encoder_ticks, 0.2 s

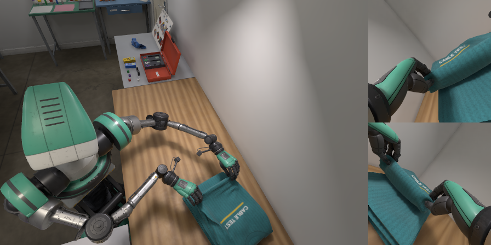R joints 86 -15 -93 75 6 -84 91, 546 244 128, 56 6 -83, 82 8 57, 1, tips 18 45 122, 16 62 126, 4 59 125, -12 53 121, -28 55 110. L joints 23 62 -3 87 98 -35 -39, 625 437 130, 53 -17 -83, -78 29 -56, 1, tips 17 -44 122, 19 -61 126, 5 -60 126, -13 -54 122, -28 -55 109. Torso joints 204. Base. Camera 687 -132 1100, -36 56 -74, 82 58 4
3032,1882,990,2906,2112,1093,3085,1,18,45,122,16,62,126,4,59,125,-12,53,121,-28,55,110,2312,2758,2018,3037,3162,1651,1607,1,17,-44,122,19,-61,126,5,-60,126,-13,-54,122,-28,-55,109,204,0,0,2048

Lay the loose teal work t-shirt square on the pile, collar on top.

3031,1877,987,2904,2119,1088,3090,0,20,73,106,20,38,116,5,50,121,-12,52,121,-28,55,110,2302,2758,2026,3036,3172,1643,1596,0,20,-72,106,20,-39,116,4,-49,120,-12,-52,121,-28,-55,109,204,0,0,2048
